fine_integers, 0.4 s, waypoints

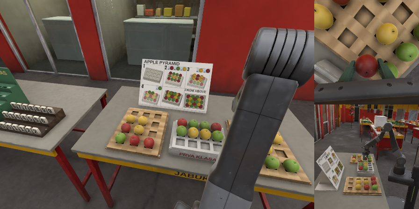R 547 -48 50, 13 -10 -99, -38 -92 5, 55. Base. Camera -95 49 626, 67 45 -59, 56 -83 0
54701,-4803,4971,29989,-5889,2209,5490,0,0,0

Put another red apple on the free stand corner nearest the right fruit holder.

44776,5391,11166,30745,-6054,197,5192,11,15,0
